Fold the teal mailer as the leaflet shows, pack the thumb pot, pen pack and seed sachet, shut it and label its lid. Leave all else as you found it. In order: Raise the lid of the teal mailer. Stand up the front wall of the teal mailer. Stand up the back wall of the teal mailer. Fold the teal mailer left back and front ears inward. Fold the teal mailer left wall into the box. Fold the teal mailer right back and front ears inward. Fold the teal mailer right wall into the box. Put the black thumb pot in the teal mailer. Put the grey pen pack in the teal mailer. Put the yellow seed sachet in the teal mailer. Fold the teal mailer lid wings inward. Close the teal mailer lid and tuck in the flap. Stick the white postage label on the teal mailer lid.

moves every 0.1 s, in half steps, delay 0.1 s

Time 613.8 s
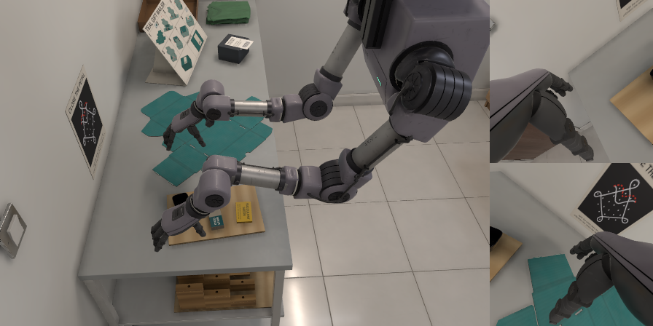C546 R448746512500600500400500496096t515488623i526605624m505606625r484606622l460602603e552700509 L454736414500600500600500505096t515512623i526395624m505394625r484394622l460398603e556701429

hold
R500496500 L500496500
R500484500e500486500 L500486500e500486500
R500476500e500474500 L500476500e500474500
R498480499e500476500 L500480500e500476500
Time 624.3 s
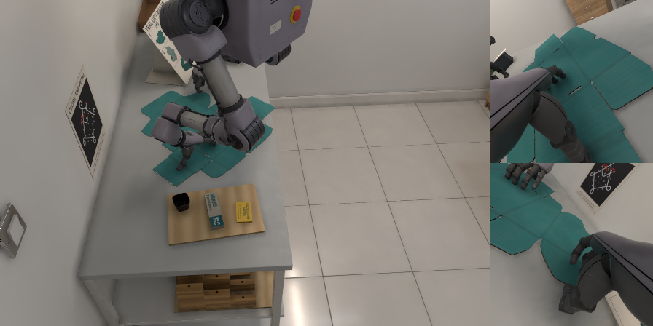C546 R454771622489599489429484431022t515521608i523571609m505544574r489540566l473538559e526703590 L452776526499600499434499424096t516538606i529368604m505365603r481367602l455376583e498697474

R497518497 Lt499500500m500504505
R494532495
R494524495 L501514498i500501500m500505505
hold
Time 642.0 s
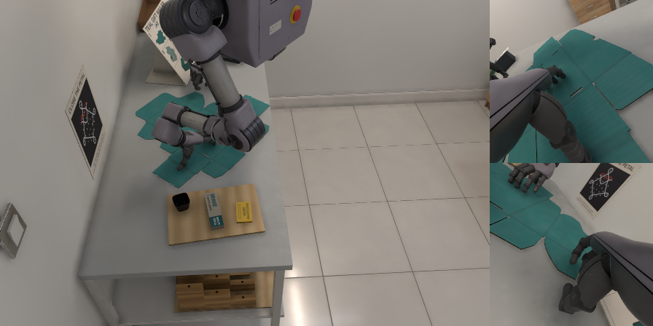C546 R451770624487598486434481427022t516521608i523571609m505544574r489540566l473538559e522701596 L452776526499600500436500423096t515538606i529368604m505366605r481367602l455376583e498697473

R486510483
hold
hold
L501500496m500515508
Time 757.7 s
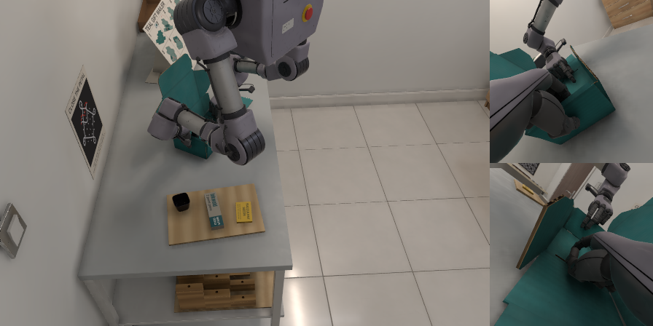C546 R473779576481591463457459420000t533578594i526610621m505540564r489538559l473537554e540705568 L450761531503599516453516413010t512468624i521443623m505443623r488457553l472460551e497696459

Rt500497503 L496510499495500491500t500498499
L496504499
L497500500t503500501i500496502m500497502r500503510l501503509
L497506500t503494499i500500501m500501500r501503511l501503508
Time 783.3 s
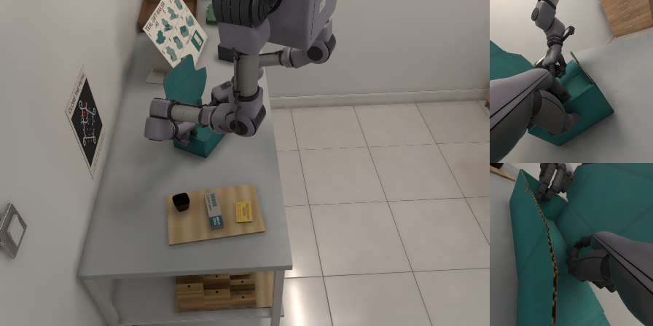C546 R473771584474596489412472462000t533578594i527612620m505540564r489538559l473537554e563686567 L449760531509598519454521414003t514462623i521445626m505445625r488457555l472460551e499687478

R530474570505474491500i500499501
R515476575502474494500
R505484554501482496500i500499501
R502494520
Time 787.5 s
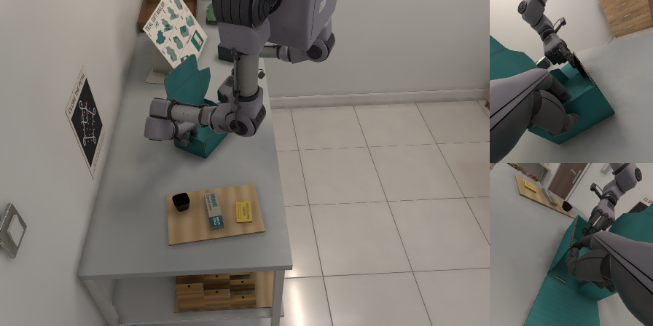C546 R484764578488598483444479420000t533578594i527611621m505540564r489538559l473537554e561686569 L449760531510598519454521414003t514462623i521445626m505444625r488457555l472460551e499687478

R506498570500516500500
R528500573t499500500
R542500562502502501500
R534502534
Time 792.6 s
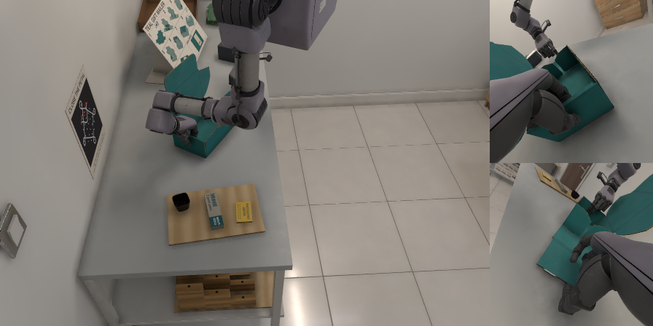C546 R495771615492599487450484415024t516521608i523575609m505544574r489540566l473537559e555681599 L448762532504600509450510414003t515464624i521446625m505446624r488456560l473462555e500686484

Rt500502500i500498500l500500501 Lm500518490l500499498
Rt500508498i499492498m500500498r500500498l500500498
Rt500499500i500499500m500501500r500500501l500500499
Ri500501501m500500501r500500501 Lr500501499l500499498
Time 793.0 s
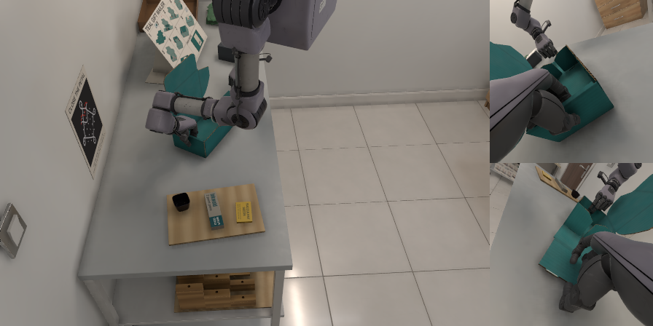C546 R495772615492599487451484415018t516524608i523570609m505543574r489540565l473537560e555681599 L448762533504600509450510414003t515464624i521446624m505446624r488455559l473461553e500686484

R503498503t500494501l500500501
Ri500502501l500500501
R504498501
hold
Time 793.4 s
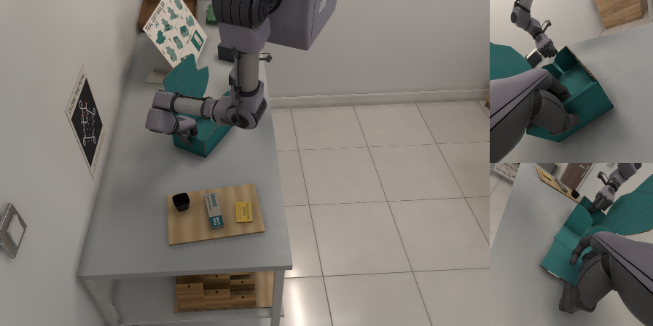C546 R495771615492599487451484415021t516521608i523571610m505543575r489540566l473537559e555681599 L448762533504600509450510414003t515464624i521446625m505446624r488455558l472461551e500686484

hold
R500502503
R493516502500498500500
R486528501500496500500
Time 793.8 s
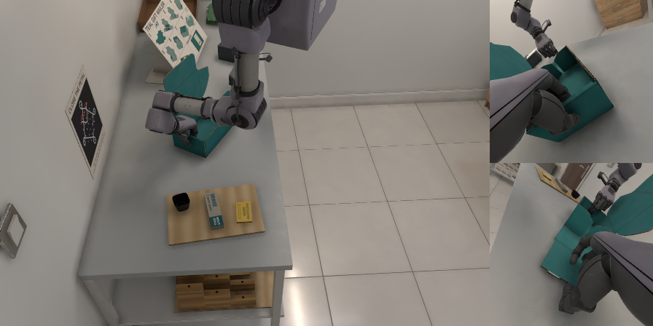C546 R495771615492599487451484415021t516521608i523572610m505543575r489540566l473537559e555681599 L448762533504600509450510414003t515464624i521446625m505446624r488455558l472461551e500686484

R487522500500496500500
hold
R503504500
Rt499499502
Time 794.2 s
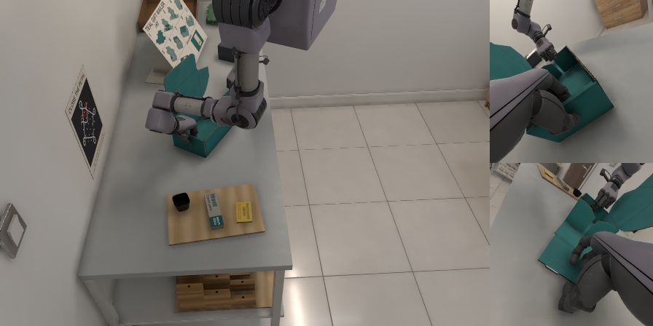C546 R492775615492599486452485413021t517522607i523572610m505543575r489540566l473537559e548682599 L448762533504600509450510414003t515464624i521446625m505446624r488455558l472461551e500686484

R501504498t498499502
R498502493
R494500485
R493500481t498498502
R494502482
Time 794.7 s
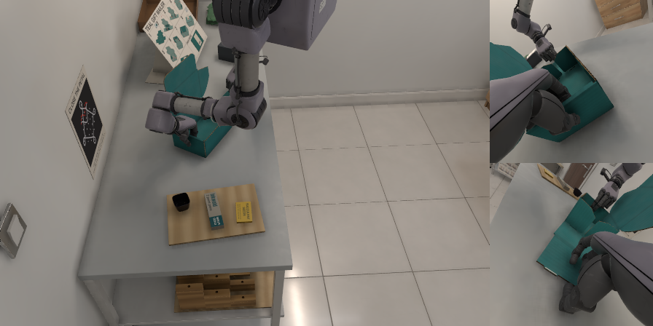C546 R492775614493599487452485413021t515521608i523572610m505543575r489540566l473537559e549682598 L448762533504600509450510414003t515464624i521446625m505446624r488455558l472461551e500686484

R496502489
R498500490t500501501
R499498492
R500496494t500503500
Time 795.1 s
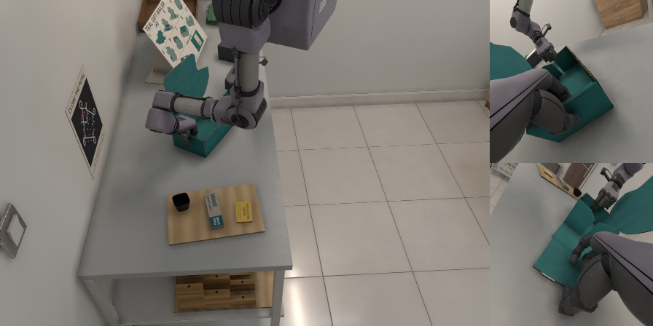C546 R491774612493599487452485413024t515518610i523572610m505543575r489540566l473537559e549683596 L448762533504600509450510414003t515464624i521446624m505446624r488455558l472461551e500686484

R500490494
R500488494t501506498
R501492496t501507498
R500496497t501508497
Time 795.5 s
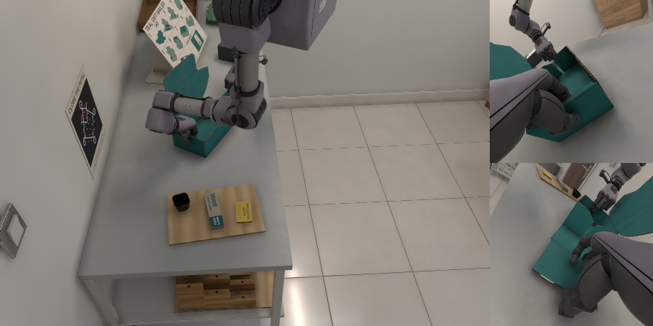C546 R491773612493599487453485413026t514516610i523572610m505543575r489540566l473537559e551683596 L448762533504600509450510414003t515464624i521446624m505446624r488456558l472461551e500686484

Rt501509498
Rt502510497
hold
R498492493t502510497
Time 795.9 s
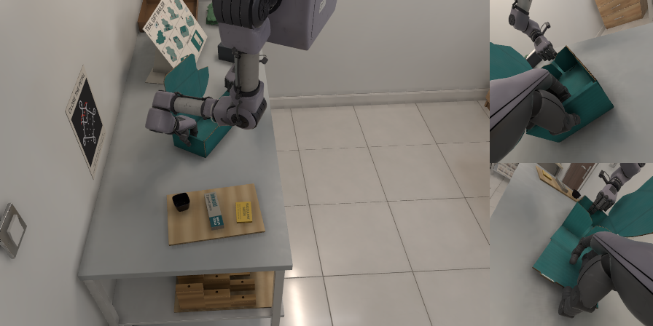C546 R491772612493599487453485413025t515517609i523572610m505543575r489540566l473537559e551683596 L448762533504600509450510414003t515464624i521446624m505446624r488456558l472461551e500686484

R496482489t502511498
R494474485t502511498
R493468481t501510498
R489466475t501510498
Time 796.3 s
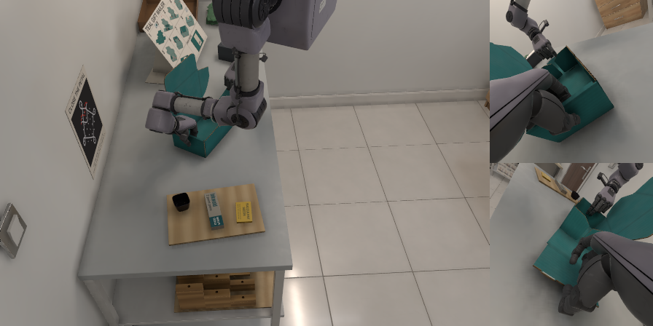C546 R490769611493599487452485413023t516520608i523572610m505543575r489540566l473537559e554683596 L448762533504600509450510414003t515464624i521446624m505446624r488456558l472461551e500686484

R486466470
R483470462
R479474456
R476480451
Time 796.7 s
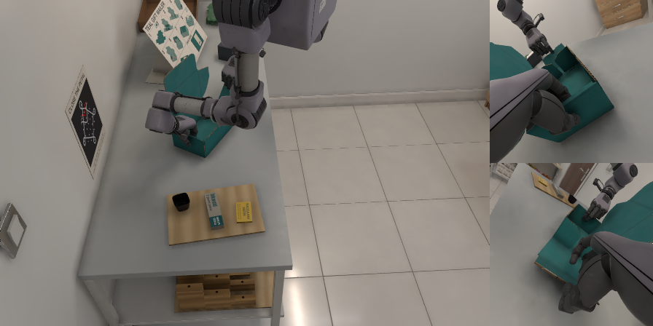C546 R488761607493599488453485413020t516522606i523572610m505543575r489540566l473537559e559683593 L448762533504600509450510414003t514464624i521446624m505446624r488456558l472461551e500686484

R476486451t500504501
R479490456t500500502 Lr500501499l500499500
R481498458t499499502
R478504458t499499501
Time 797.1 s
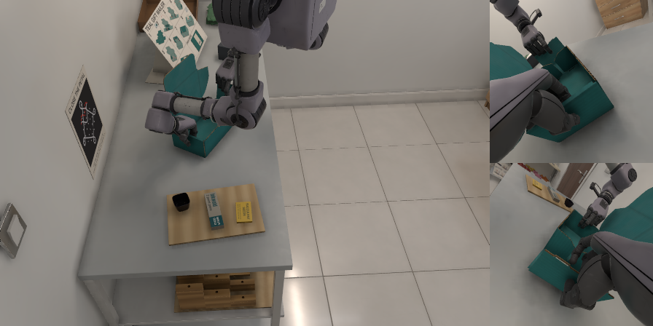C546 R482757597492599487452485413016t516526607i523572610m505543575r489540566l473537559e557685585 L448762533504600509450510414003t514464624i521446624m505446624r488456558l472460551e500686484

R479508459t500501500
R483508470r500499499
R495504488t500503498
R506482508m500500499
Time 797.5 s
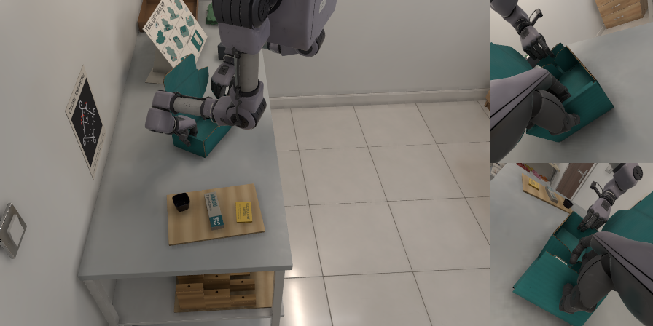C546 R478758589492599487453485413021t515522609i523572610m505543575r489540566l473537559e553687578 L448762533504600509450510414003t514464624i521446624m505446624r488456557l472460551e500686484

R516458524t500502499
R527458546
R538472566501502498500t500501499
R545484577t500500499
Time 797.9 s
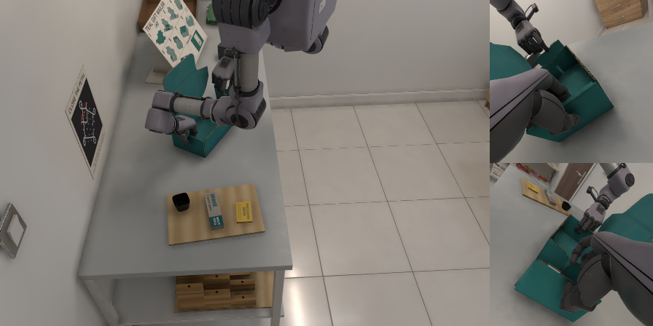C546 R480752594492599487452485413019t515523608i523572610m505543574r489540566l473537559e558685583 L448762533504600509450510414003t514464624i521446624m505446624r488456557l472460551e500686484

R545488580500504500500t500498500
R544488579500504500500
R544486579501502498500t500498501
R532490555501502498500
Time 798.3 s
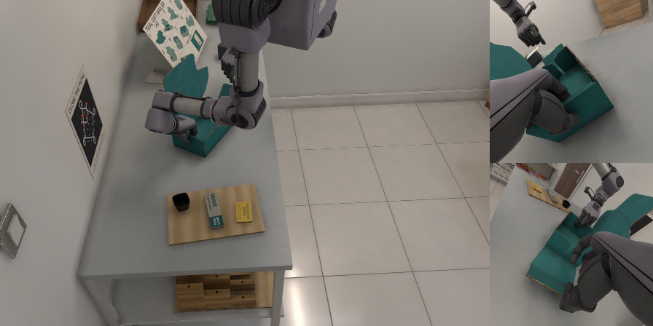C546 R489748611492599488450485415020t515522608i523572610m505543574r489540566l473537559e567679599 L448762533504600509450510414003t514464624i521446624m505446624r488456557l472460551e500686484

R515498523
hold
hold
R503500500
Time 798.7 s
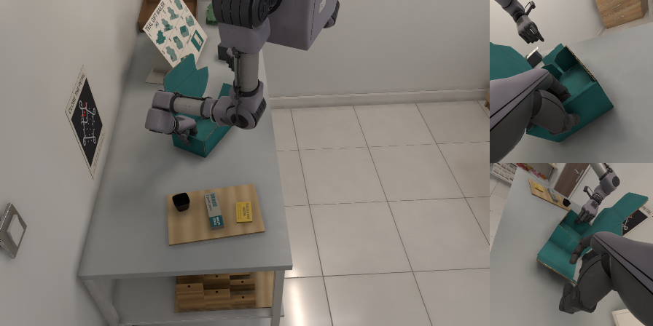C546 R493747618493599488449486415021t515522608i523572610m505543574r489540566l473537559e569675605 L448762533504600509450510414003t514464624i521446624m505446624r488456557l472460551e500686484

hold
hold
R504502498
hold
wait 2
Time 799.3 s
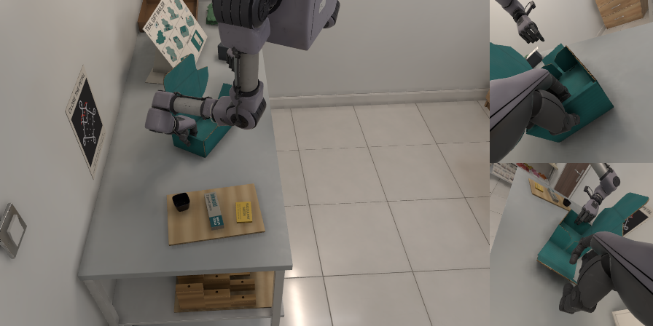C546 R493747618493599488449486415021t515522608i523572610m505543574r489540566l473537559e570675605 L448762533504600509450510414003t514464624i521446624m505446624r488456557l472460551e500686484

Rt501500500i500501501
Rt518510503i501513505m500500510r500500503
Rt540530499i503533508m500517538r500502523l500499509
Rt548550486i505557496m500564550r498534551l498512533
Rt531562470i506557481m500599524r493587540l490552543
Rt500558466i504533483m500592489r491597510l484578521
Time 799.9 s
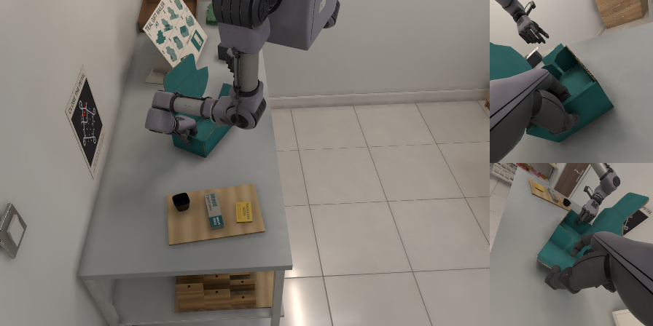C546 R493747618493599488449486415021t555546609i526606618m505560613r489543592l473537572e570675605 L448762533504600509450510414003t514464624i521446624m505446624r488456557l472460551e500686484

Rt488536477l485572492
Rt489515491i500504496m500511492r497525484l493532487
Rt496499503i500498503m500488509r499506495l498508493
Rt495490512i499489510m500433521r503468517l502489508
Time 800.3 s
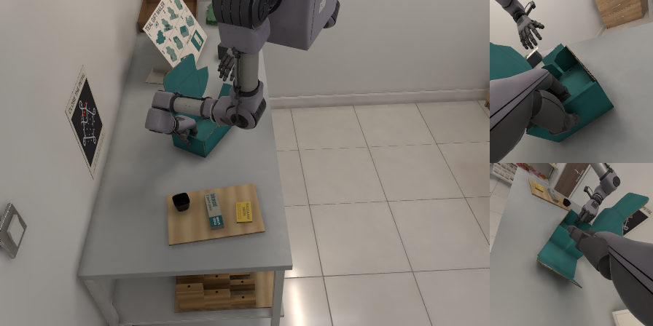C546 R493747618493599488449486415028t558602575i530639600m505650605r481639603l457617590e570675605 L448762533504600509450510414003t514464624i521446624m505446624r488456557l472460551e500686484

Rt488484516i497475519m500398487r508415507l511448511
Rt478480514m500410453r508401465l516422483
Rt481484511i498486509m500456441r505434439l513435458
Rt488494502i499492504l505472456
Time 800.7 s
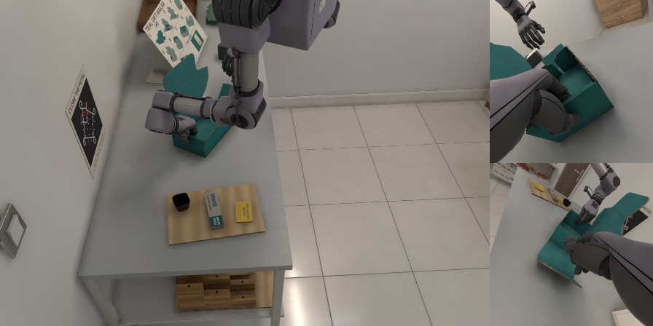C546 R493747618493599488449486415000t546588591i528620616m505548601r488557609l468565601e570675605 L448762533504600509450510414003t514464624i521446624m505446624r488456557l472460551e500686484

Rt496496502i499494503l500496476
Rt498498501m500500496r500501495
R508504506501502498500l500500496
R525518529505506497500t499499499
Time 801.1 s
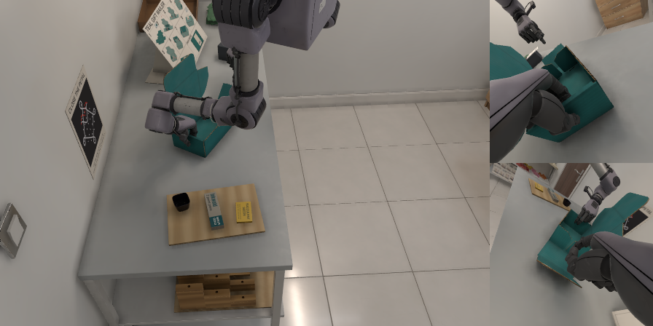C546 R493747618493599488449486415000t534579595i527611621m505540565r489537559l473536556e570675605 L448762533504600509450510414003t514464624i521446624m505446624r488456557l472460551e500686484

R540534549509508492500
R543546554512506492500
R531550544511504493500
R518554523
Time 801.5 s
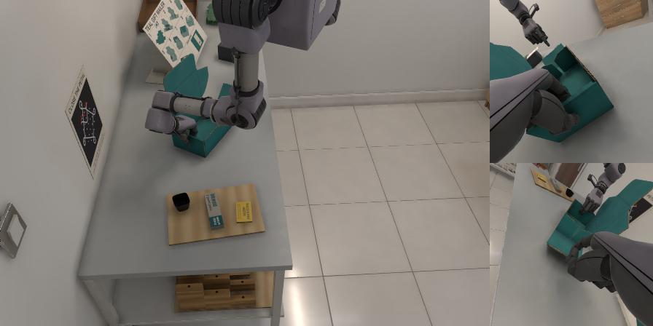C546 R499754627496600494445493417000t533578594i526610621m505540564r489538559l473536554e570674608 L448762533504600509450510414003t514464624i521446624m505446624r488456557l472460551e500686484

R501554498
R493548481499500502500
R486542473495500503500
R485538469492500506500
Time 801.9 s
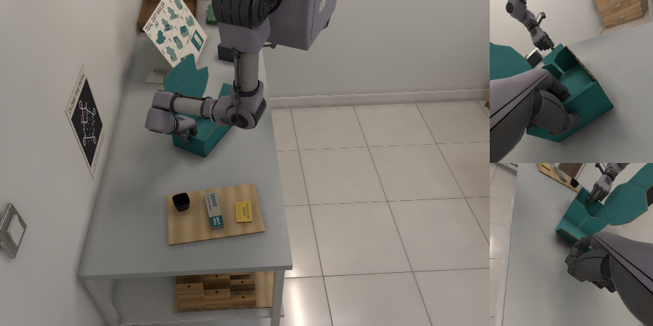C546 R500765628497600496444495417000t533578594i526610621m505540564r489538559l473536554e563678605 L448762533504600509450510414003t514464624i521446624m505446624r488456557l472460551e500686484

R484534466492500506500
R483530465492500506500
R481524463492500506500
R483514467493500505500
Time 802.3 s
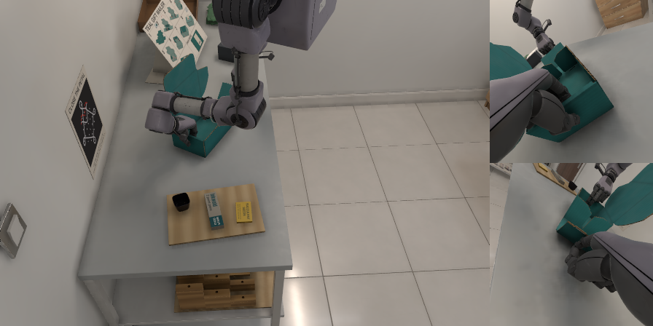C546 R496773620493599489445487418000t533578594i526610621m505540564r489538559l473536554e555680601 L448762533504600509450510414003t514464624i521446624m505446624r488456557l472460551e500686484

R488504474495500503500
R493492484495500503500
R498484490493500505500
R499484492491500505500
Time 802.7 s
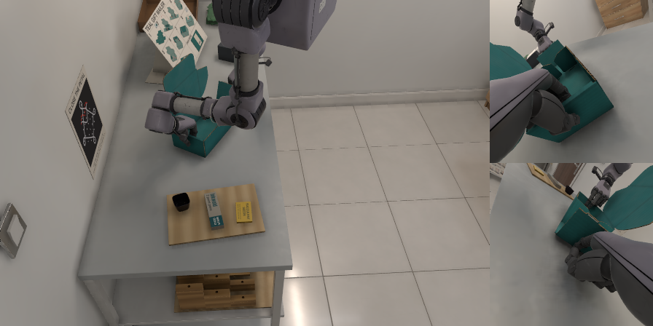C546 R493774614489598484445481418000t533578594i526608622m505540564r489538559l473536554e553682599 L448762533504600509450510414003t514464624i521446624m505446624r488456557l472460551e500686484

R498488490489500507500 L511526496
R493488484488500508500i501505498
R489486475489500507500
R486480470489500507500
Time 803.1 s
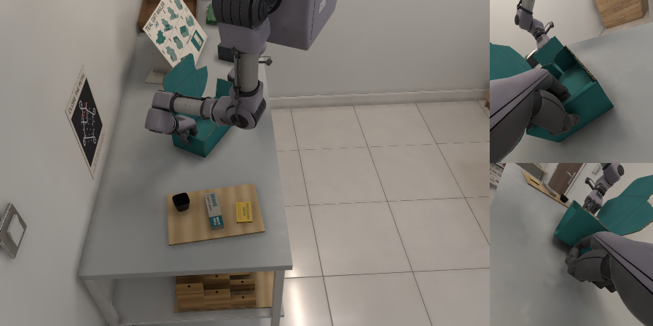C546 R491771612484596477446472420000t533578594i526605623m505540564r489538559l473536554e553681600 L448762533504599509450510414003t514464624i521446624m505446624r488456557l472460551e500686484

R486474467492500506500i501507497
R485474469493500505500
R484476466491500505500i501505498
R484482466492500504500
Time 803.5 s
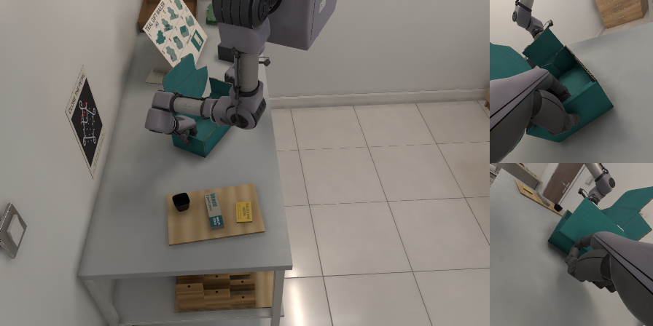C546 R488765605480594471448465422000t533578594i527611621m505540564r489538559l473536554e556681598 L447762533504599509450510414003t514464624i521446624m505446624r488456557l472460551e500686484

R483486465495500503500
R480486462500500500500i500501500
R483486467505500497500
R493492481i500501500
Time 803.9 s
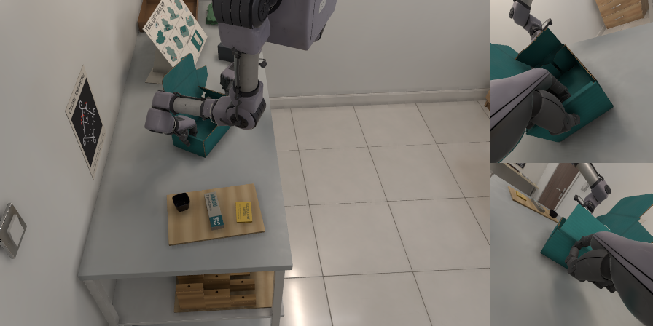C546 R483762597478592467449461424000t533578594i527612621m505540564r489538559l473536554e557683594 L447762533504599509450510414003t514464624i521446624m505446624r488456556l472460551e500686484

R501498496
R503500500
Ri500502499
hold
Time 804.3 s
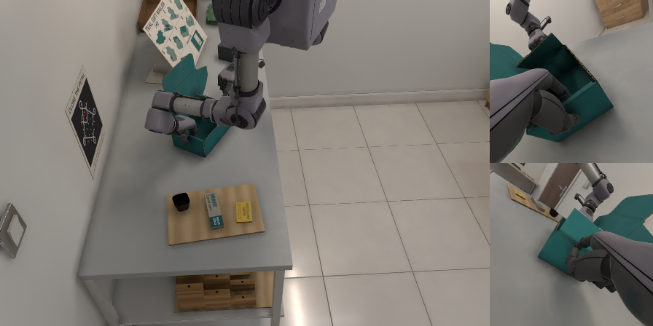C546 R482760595479593469448463423000t533578594i527611621m505540564r489538559l473536554e558683591 L447762533504599509450510414003t514464624i521446624m505446624r488456556l472460551e500686484

hold
hold
Ri500501499
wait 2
R503498503
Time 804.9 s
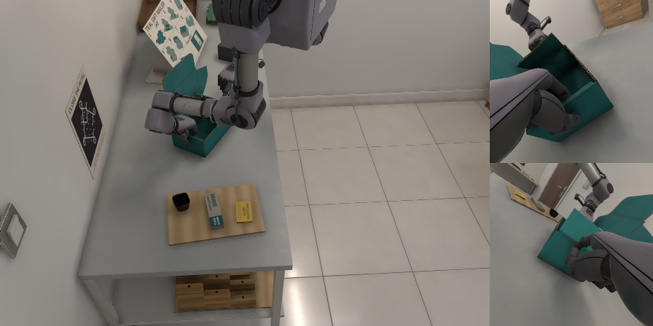C546 R482760595479593469448463423000t533578594i526610621m505540564r489538559l473536554e558683591 L447762533504599509450510414003t514464624i521446624m505446624r488456556l472460551e500686484

R508490515507500495500
R513480524513500490500
R512472523517500489500
R505468512519498487500i500501500
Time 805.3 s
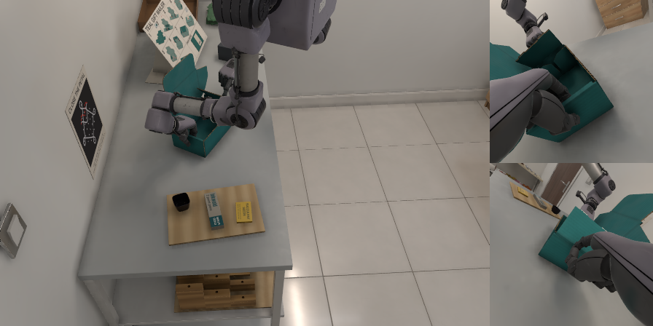C546 R483757598483595475447470421000t533578594i527610621m505540564r489538559l473536554e561683592 L447762533504599509450510414003t514464624i521446624m505446624r488456557l472460551e500686484

R500466497520498485500
R493468484520500485500
R489472473520500485500
R484478466519500487500
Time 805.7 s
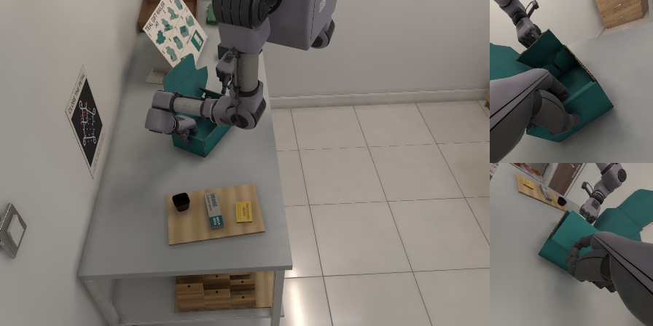C546 R483750598493599490445488417000t533578594i526610621m505540564r489538559l473536554e563684586 L448762533504599509450510414003t514464624i521446624m505446624r488456557l472460551e500686484

R480482462519500487500
R481486463519500487500
R488492477512500492500
R498500490504500495500
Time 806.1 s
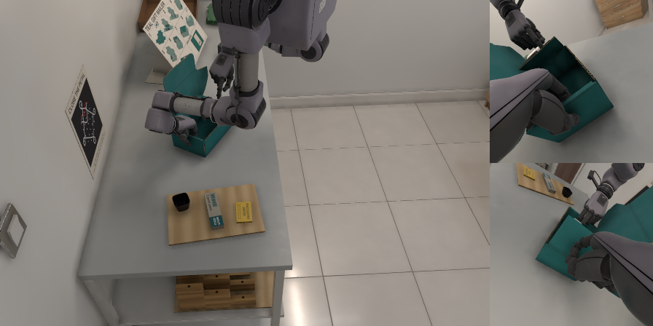C546 R479746591502600503445504417000t533578594i526610621m505540564r489538559l473536554e556687570 L447762533504600509450510414003t514463624i521446625m505446624r488456557l472460551e500686484

hold
hold
Ri501500500
hold
hold
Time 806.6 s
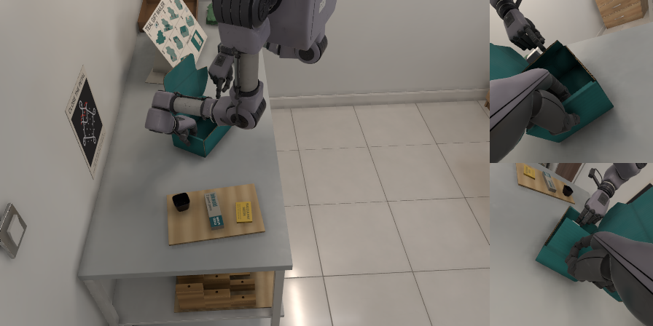C546 R479746590503600504445505417000t533578594i526610621m505540564r489538559l473536554e555687567 L448762533504600509450510414003t514463624i521446625m505446624r488456557l472460551e500686484

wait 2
Rt500498502i500499500
Rt498485515i500499501m500499512r500500501
Rt493456530i500497502m500511540r500501503l500500501
Rt487429529i499493504m500541557r500501504l500501503
Rt486430515i500496502m500564546r500501505l500501504
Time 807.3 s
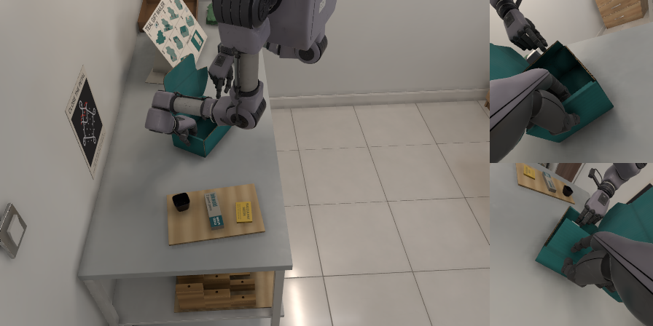C546 R479746590503600504445505417007t530553617i526609622m505541591r489538560l473536555e554687567 L448762533504600509450510414003t514463624i521446625m505446624r488456557l472460551e500686484

R503502500t488450500m500557521r500501504l500501504
Rt493474495m500529502r500502504
Rm500511499
Rr500501501
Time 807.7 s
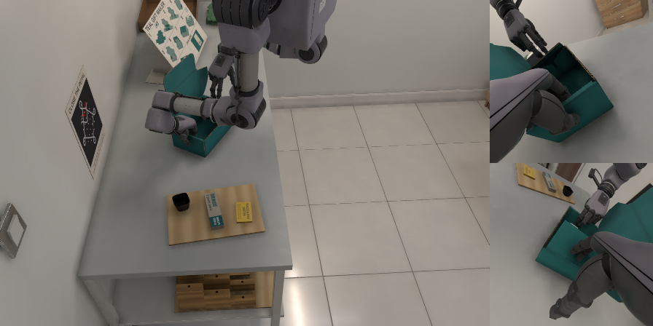C546 R479746590503600504445505417096t516491624i526606624m505603625r489540566l473537559e554687568 L448762533504600509450510414003t514463624i521446625m505446624r488456557l472460551e500686484

hold
Rm500503500
hold
Rm500503500
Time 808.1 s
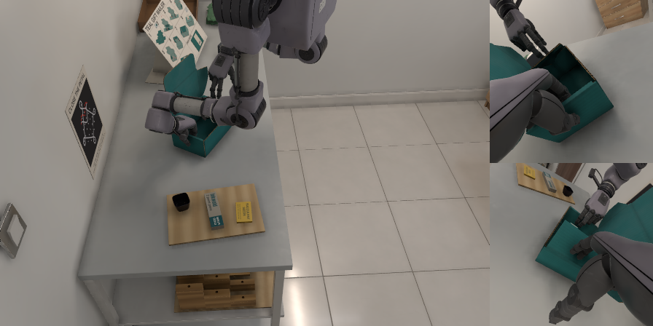C546 R479747590503600504445505417096t515488623i526606624m505606625r489540566l473537559e554687567 L448762533504600509450510414003t514463624i521446625m505446624r488456557l472460551e500686484

Rm500502500
Rm500502501
hold
hold
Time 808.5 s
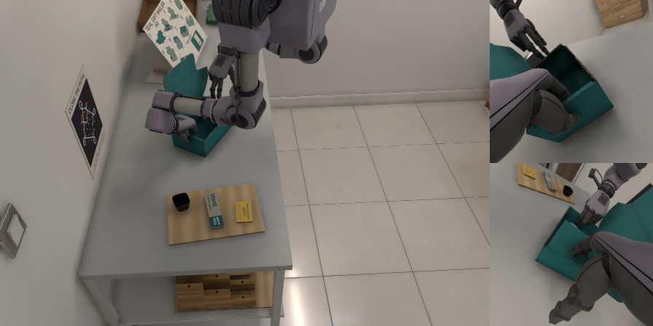C546 R479746590503600504445505417096t515488623i526606624m505608625r489540566l473537559e554687567 L448762533504600509450510414003t514463624i521446625m505446624r488456557l472460551e500686484

hold
Rm500499500
hold
hold
hold
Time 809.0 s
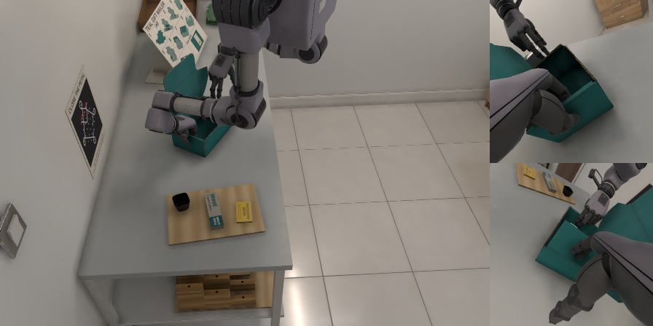C546 R479746590503600504445505417096t515488623i526606624m505607626r489540566l473537559e555687568 L448762533504600509450510414003t514463624i521446625m505446624r488456557l472460551e500686484

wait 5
Rm500500499
hold
hold
R500506494496498502500t500508501i499494501m500498500
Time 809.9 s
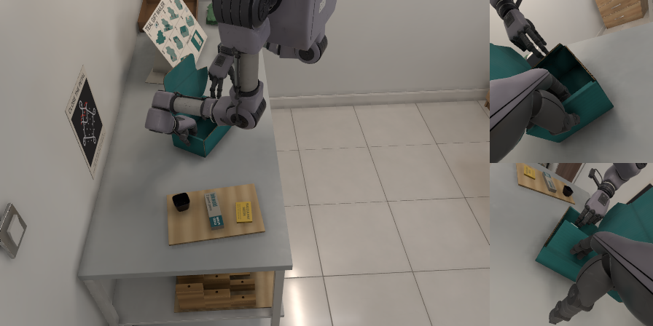C546 R479747590503600504445505417096t515488623i526606624m505606625r489540566l473537559e555687568 L448762533504600509450510414003t514463624i521446625m505446624r488456557l472460551e500686484

R496510486491498505500t500511502i499490502m500494501
R494510485488498508500t500513501i499488501m500491500
R497512485488498508500t500512500i499489500m500491500
R497512485489498507500t500512500i499489500m500491500
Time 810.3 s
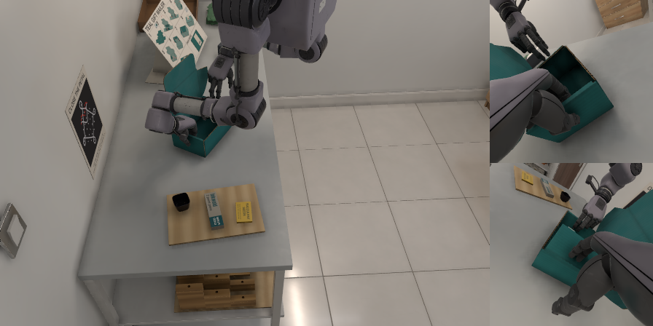C546 R477748588498600497446496416081t515500624i525594626m505597625r489540566l473537559e555687569 L448762533504600509450510414003t514463624i521446625m505446624r488456557l472460551e500686484

R497512485489496507500t500507500i499490500m500491501
R494514485488496508500t500507500i499495500m500490500
R494514485486498507500t500505500i500495500m500495500
R497514485488498505500m500495500
